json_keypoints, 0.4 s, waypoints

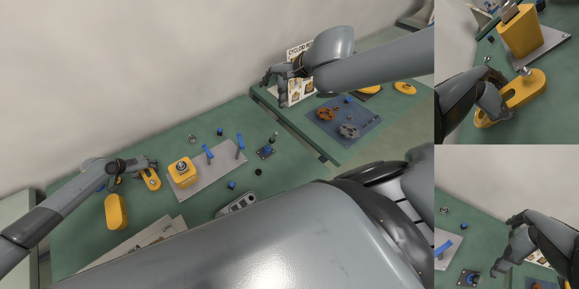R 463 -358 342, 0 0 -100, 100 0 0, 96, tips 17 -13 122, 29 106 123, 6 107 125, -13 40 67. L 478 191 21, 1 -1 -100, -32 95 -1, 51, tips 17 -13 124, 27 -81 124, 6 -81 124, -13 -40 66. Base. Camera 115 -23 713, 49 -18 -85, -34 -94 0
{"right": {"points": [462.9, -358.2, 461.6, 404.8, -358.2, 341.6, 520.8, -358.2, 341.6], "thumb": [16.8, -12.9, 121.8], "index": [29.1, 106.0, 123.5], "middle": [5.6, 107.0, 124.6], "ring": [-13.1, 39.8, 67.1]}, "left": {"points": [477.4, 191.6, 141.1, 466.9, 224.4, 20.8, 489.7, 157.0, 21.5], "thumb": [16.8, -13.1, 123.6], "index": [26.6, -80.7, 124.3], "middle": [5.6, -80.9, 124.4], "ring": [-13.1, -40.1, 65.7]}, "base": [0.0, 0.0, 0.000]}

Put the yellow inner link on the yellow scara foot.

{"right": {"points": [463.0, -358.5, 461.5, 405.0, -358.5, 341.5, 521.0, -358.5, 341.5], "thumb": [16.8, -12.6, 122.0], "ring": [-12.9, 39.8, 67.0]}, "left": {"points": [478.2, 191.5, 162.9, 470.4, 216.4, 42.7, 487.8, 164.8, 43.2], "thumb": [20.8, -56.8, 109.5], "index": [24.6, -55.2, 119.2], "middle": [5.6, -56.4, 117.2], "ring": [-13.1, -40.2, 61.5]}, "base": [-0.1, 0.0, 0.000]}
